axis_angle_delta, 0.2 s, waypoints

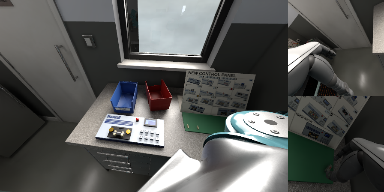R -18 -710 91, 0 2 -100, 34 -94 -2, 22, tips 15 21 124, 15 73 125, 6 43 74. L 420 320 352, 0 0 -100, -100 0 0, 96, tips 15 12 123, 21 -106 124, 4 -106 125. Base. Head -37 41. Camera 104 -50 567, 60 -45 -66, -60 -80 0

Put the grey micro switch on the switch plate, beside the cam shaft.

right position: -1.8 -2.7 -1.6; rotation: -0.16 0.03 -0.99 7.1; gripper: 2.2; thumb: 0.0 0.0 0.0; index: 0.0 0.0 0.0; middle: 0.0 0.0 0.0
left position: 0.0 0.0 0.0
